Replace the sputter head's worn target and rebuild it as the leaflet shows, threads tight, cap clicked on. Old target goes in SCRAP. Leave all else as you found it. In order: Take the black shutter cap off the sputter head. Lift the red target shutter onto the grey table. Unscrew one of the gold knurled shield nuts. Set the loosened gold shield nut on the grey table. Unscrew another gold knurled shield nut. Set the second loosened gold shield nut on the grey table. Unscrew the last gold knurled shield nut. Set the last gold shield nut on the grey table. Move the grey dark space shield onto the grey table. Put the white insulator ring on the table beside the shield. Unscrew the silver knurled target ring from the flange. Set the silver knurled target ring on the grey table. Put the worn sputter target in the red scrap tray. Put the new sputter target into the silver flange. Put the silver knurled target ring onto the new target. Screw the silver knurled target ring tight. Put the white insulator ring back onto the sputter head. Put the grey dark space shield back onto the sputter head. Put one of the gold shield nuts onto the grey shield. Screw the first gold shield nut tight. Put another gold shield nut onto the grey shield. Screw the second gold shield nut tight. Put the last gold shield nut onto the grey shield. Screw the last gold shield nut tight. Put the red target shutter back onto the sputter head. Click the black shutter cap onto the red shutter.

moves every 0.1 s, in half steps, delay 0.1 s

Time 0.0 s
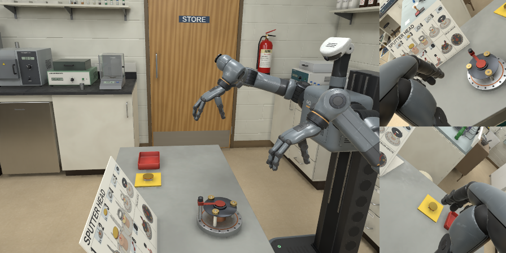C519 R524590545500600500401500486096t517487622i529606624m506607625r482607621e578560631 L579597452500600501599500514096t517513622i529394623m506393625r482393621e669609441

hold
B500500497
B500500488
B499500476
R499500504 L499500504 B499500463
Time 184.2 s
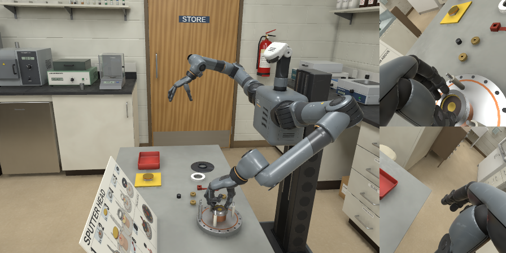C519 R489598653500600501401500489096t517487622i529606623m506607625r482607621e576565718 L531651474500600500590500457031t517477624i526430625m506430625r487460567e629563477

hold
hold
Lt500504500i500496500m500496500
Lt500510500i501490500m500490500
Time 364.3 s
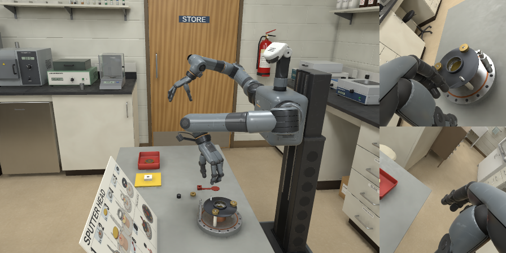C519 R489598653500600501401500489096t517487622i529606623m506607625r482607621e576565718 L521639501500600500431500573038t517480624i526426625m506426625r487460567e578571478

L459526543500406500500e443510534
L462532542500406500500e456532524
L462540540502406501500e469538516
L460540541502410501500e478542511
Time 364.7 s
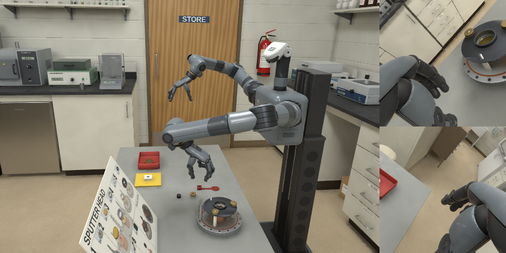C519 R489598654500600501401500489096t517487622i529606623m506607625r482607621e576565718 L512644511501600499401501510038t517480624i526426625m506426625r487460567e564573486

L463534538502422501500e486536507
L471528532502440501500
L483518518501464502500
L494510507
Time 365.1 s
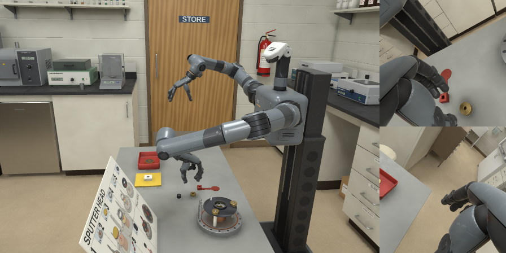C519 R489598653500600501401500489096t517487622i529606623m506607625r482607621e576565718 L505651519501600499411501454038t517480624i526426625m506426625r487460567e560581489

hold
hold
L501502498
L505512495
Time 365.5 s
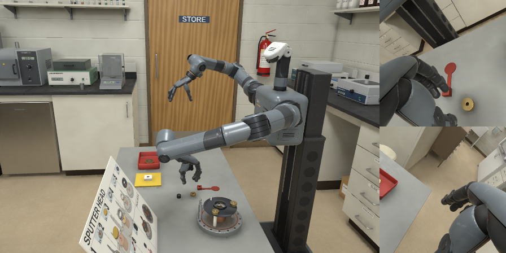C519 R489598653500600501401500489096t517487622i529606623m506607625r482607621e576565718 L504653520500600500414500449038t517480624i526426625m506426625r487460567e560581489

L509526490
L512536485
L512540485
L511542489
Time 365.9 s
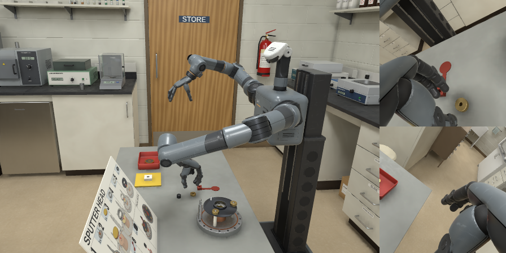C519 R489598653500600501401500489096t517487622i529606623m506607625r482607621e576565718 L505658518500600500414500449038t517480624i526426625m506426625r487460567e561583488

L506538491
L503530497
L501522498
L500512500
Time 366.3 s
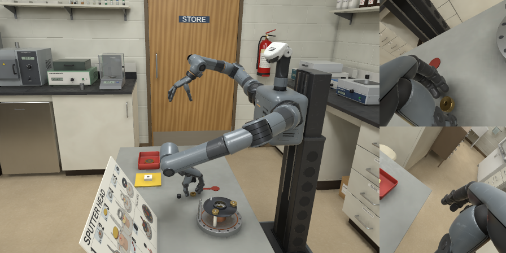C519 R489598653500600501401500489096t517487622i529606623m506607625r482607621e576565718 L507666516500600500414500449038t517480624i526426625m506426625r487460567e561586487

hold
hold
hold
Lt500494500i499506500m500505500
hold
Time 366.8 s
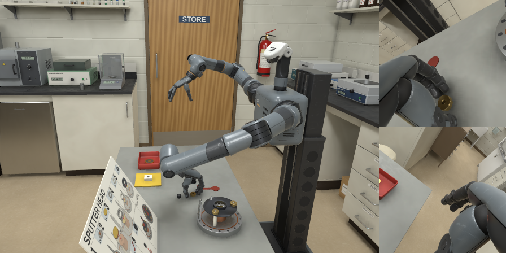C519 R489598653500600501401500489096t517487622i529606623m506607625r482607621e576565718 L507667516500600500414500449037t517480624i526426625m506426625r487460567e561587488

Lt500494500i499507500m500505500
L501504498t500495500i499508500m500505500
Lt500496500i499508499m500505500
Lt500496500i499509499m500505500
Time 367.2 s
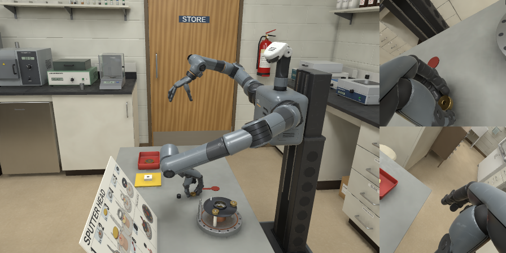C519 R489598653500600501401500489096t517487622i529606623m506607625r482607621e576565718 L507667516500600500414500449024t517473624i525433626m506433625r487460567e561587488

Lt500495500i499508499m500505500
Lt500500499i500501500m500506500
Lt500496499i500503499m500502499
Lt501489497i500506498m500503498r500500498
Lt502482495i499508497m500505497r500500497
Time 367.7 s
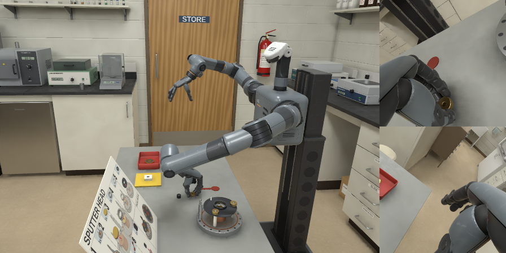C519 R489598653500600501401500489096t517487622i529606623m506607625r482607621e576565718 L507667516500600500414500449019t517472624i525437625m506437625r487460567e561587487

Li499508497m500506497
L500502500t502484495i499509497m500508497r500500497
L500498500r500500497
L500490500
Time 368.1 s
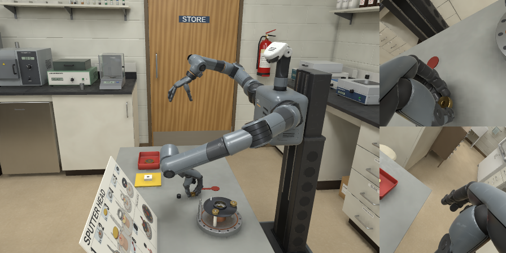C519 R489598653500600501401500489096t517487622i529606623m506607625r482607621e576565718 L507667516500600500414500449016t517469623i525438625m506437625r487460564e561587487

L500480500r500500497
L500472500
L500466500
L500472500r500499497
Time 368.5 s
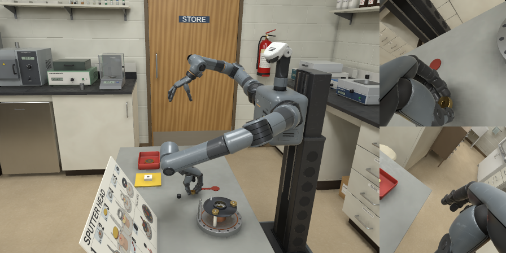C519 R489598653500600501401500489096t517487622i529606623m506607625r482607621e576565718 L507663516500600500414500449016t517469623i525438625m506437625r487460560e562585487

hold
L500498500
hold
Lr500498499
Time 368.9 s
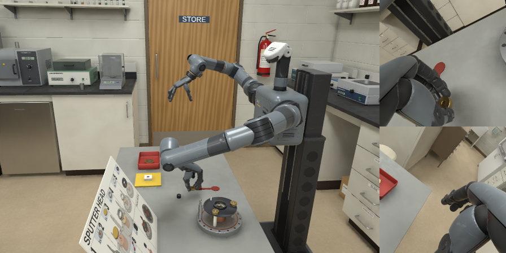C519 R489598653500600501401500489096t517487622i529606623m506607625r482607621e576565718 L507660516500600500414500449016t517469623i525438625m506437625r487459557e563584486

hold
L502496499500494500500
L507482488500474500500
L513466475500450500500
L520452466502428501500
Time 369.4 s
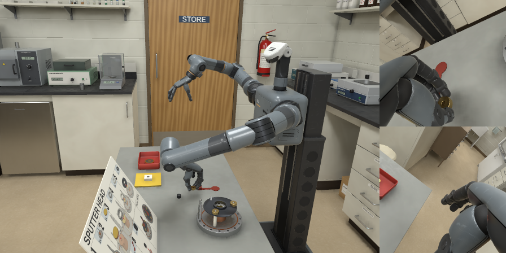C519 R489598654500600501401500489096t517487622i529606623m506607625r482607621e576565718 L507658515500600500418500442016t517469623i525438625m506437625r486457556e565583485

L521446462502412501500
L521448462502406499500
L520452466502406499500
L520456464502406499500
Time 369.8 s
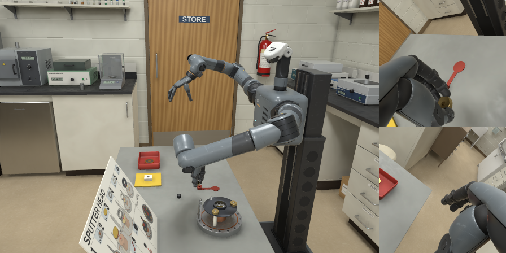C519 R489598653500600501401500489096t517487622i529606623m506607625r482607621e576565718 L512648508500600500467500406016t517469623i525438625m506437625r486457556e583577475

L521460460502404501500
L524466457500404500500
L528474451500406500500
L530486448502406501500
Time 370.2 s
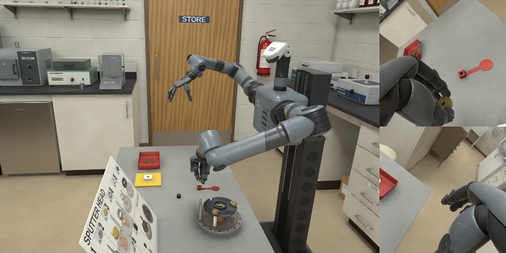C519 R489598653500600501401500489096t517487622i529606623m506607625r482607621e576565718 L516640499500600499537499407016t517469623i525438625m506437625r486457556e606569472

L532498444502408501500e594472521
L529514448502416501500e573482520
L524526457502430501500e547486517
L516534473500458500500e523494508
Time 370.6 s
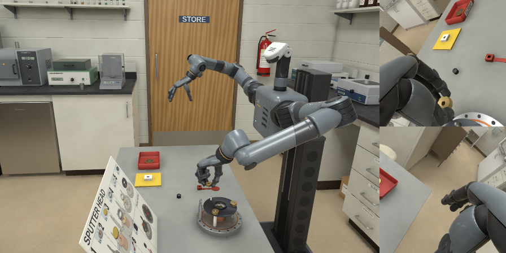C519 R489598653500600501401500489096t517487622i529606623m506607625r482607621e576565718 L522639488500600500587500451016t517469623i525438625m506437625r486457556e625563476

L505534489e500502500
L499520498
hold
hold
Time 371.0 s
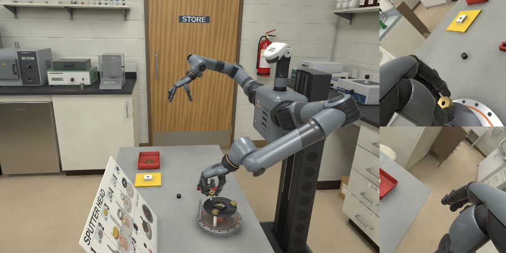C519 R489598653500600501401500489096t517487622i529606623m506607625r482607621e576565718 L524646484500600500595500469016t517469623i525438625m506437625r486457556e627562477

hold
hold
hold
L499498502
hold
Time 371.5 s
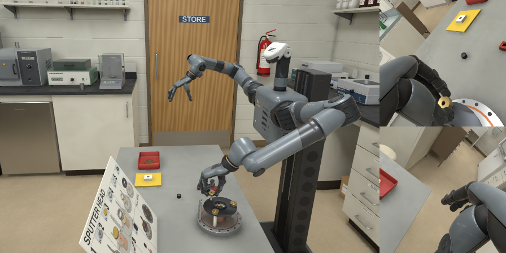C519 R489598653500600501401500489096t517487622i529606623m506607625r482607621e576565718 L524645484500600500595500468016t517469623i525438625m506437625r486457556e627562477

hold
hold
L499502498
L499504498498500499500
L499506498
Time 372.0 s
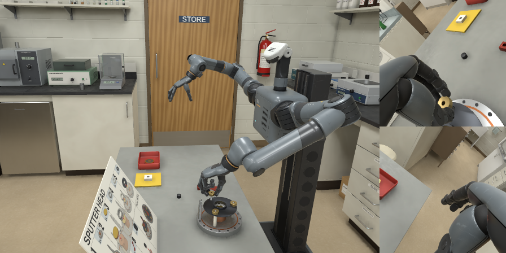C519 R489598653500600501401500489096t517487622i529606623m506607625r482607621e576565718 L524646484500600500595500468016t517469623i525438625m506437625r486457556e627562477

hold
L500504500
L500506500
hold
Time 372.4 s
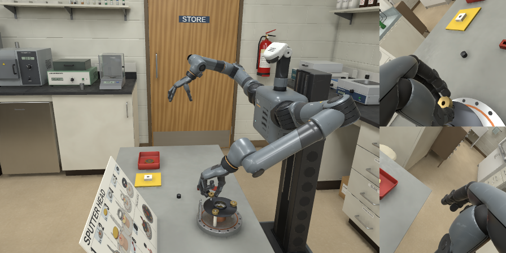C519 R489598653500600501401500489096t517487622i529606623m506607625r482607621e576565718 L524647484500600499595499468016t517469623i525438625m506437625r486457556e626562477

hold
hold
L500504500t501487497
L500510500t501488497i499508498m500507497
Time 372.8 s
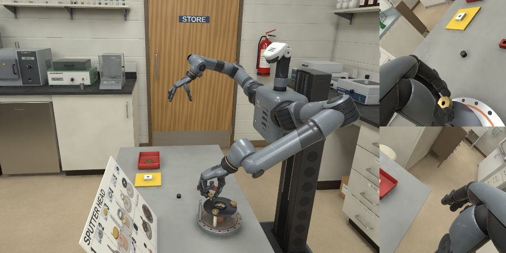C519 R489598653500600501401500489096t517487622i529606623m506607625r482607621e576565718 L524647484500600499595499468016t517469623i525438625m506437625r486457556e626562476

L500512500
L501510498t501488497i500507499m500506498
L501506498500508500500
L501502498500520500500t501489497m500505498
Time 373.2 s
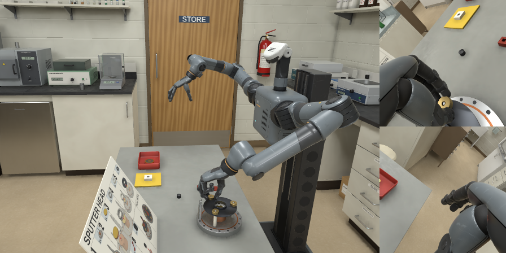C519 R489598653500600501401500489096t517487622i529606623m506607625r482607621e576565718 L524649484500600499595499467016t516470624i525438625m506437624r486457556e625563476

L501502498500540500500
L501502498500560500500
L501502496500582500500
L501502496500598500500
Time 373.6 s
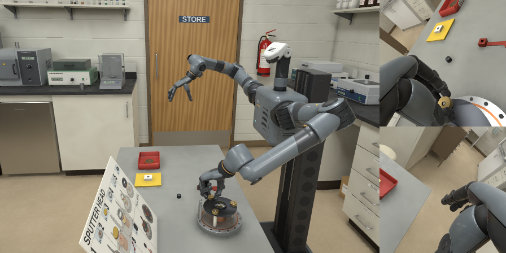C519 R489598653500600501401500489096t517487622i529606623m506607625r482607621e576565718 L524649484500600499577500437016t517470624i525438626m506437625r486457556e622565475

L501500496500604500500
L501500498498606499500
L501500498498606499500
L499500498498606499500e412522505
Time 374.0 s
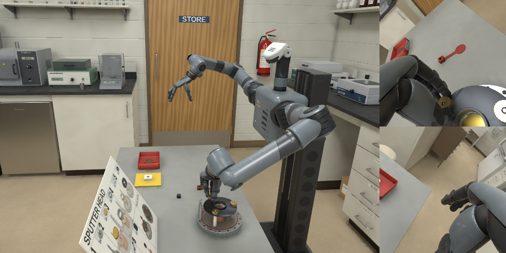C519 R489598653500600501401500489096t517487622i529606623m506607625r482607621e576565718 L524649484499600500511500401016t517470623i525438626m506436625r486457556e606570472

L498500499498606499500
L498500499498606499500
L498502499498606499500
L498502501496608499500e440496521
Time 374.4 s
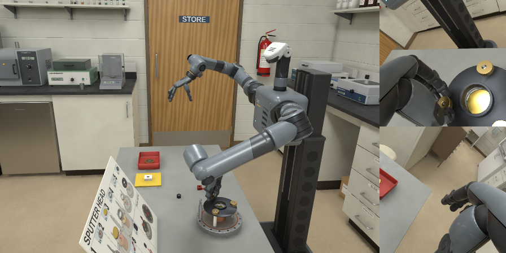C519 R489598653500600501401500489096t517487622i529606623m506607625r482607621e576565718 L524649483499600501437500422016t517470623i525438626m506437625r486457556e589575474

L498502501496608499500
L497502503498606499500
L497502503498606501500
L497504503498606501500
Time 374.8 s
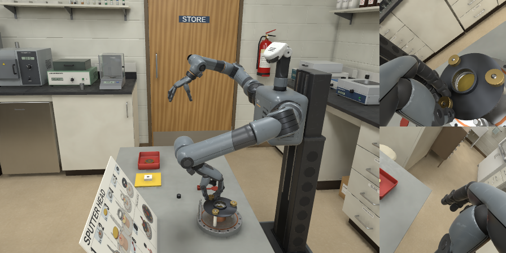C519 R489598653500600501401500489096t517487622i529606623m506607625r482607621e576565718 L523649483500600501401500490016t517470624i525438625m506437624r486457556e579573477

L497504503498606501500
L497504503498606501500e517476498
L499504504498608501500
L499504504498608501500
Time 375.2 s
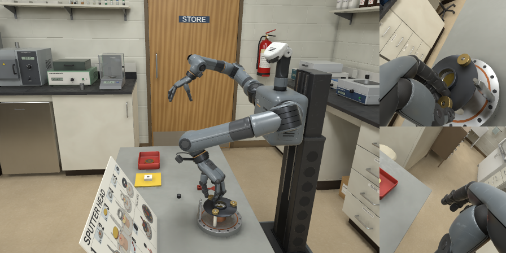C519 R489598653500600501401500489096t517487622i529606623m506607625r482607621e576565718 L523649483500600500430500571016t517470624i525438625m506437624r486457556e583568477

L499506504498608501500
L499506504498606501500
L499508504499606502500
L499508504500608500500t500490497i499508497m500503499
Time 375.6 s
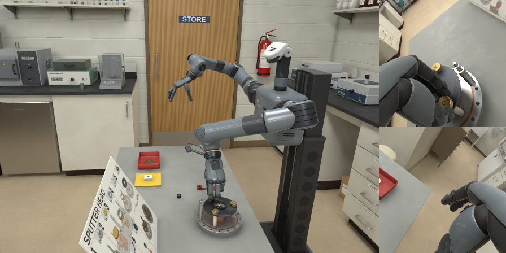C519 R489598654500600500401500489096t517487622i529606623m506607625r482607621e576565718 L523648483500600499491501600016t517470624i525438626m506438624r486457556e593566475

L501508504500608500500
L503506503499606502500
L503504503499604502500
L503504503501598502500e584506512
